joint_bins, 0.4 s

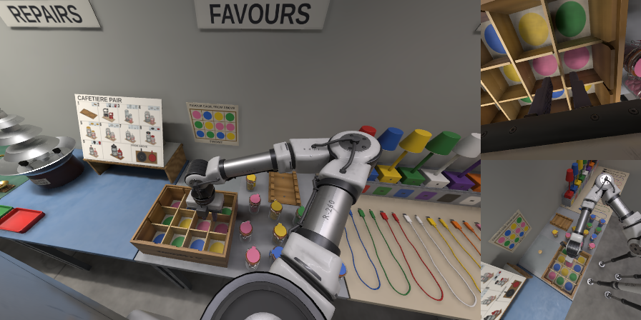R joints 25 105 -97 135 -83 74 98, 493 223 868, -2 -1 -100, 17 -99 1, 28. Torso joints 615. Base. Camera 249 26 1413, 70 23 -67, 31 -95 0

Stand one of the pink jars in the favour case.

133 137 148 126 148 137 123 64 128 128 128 128
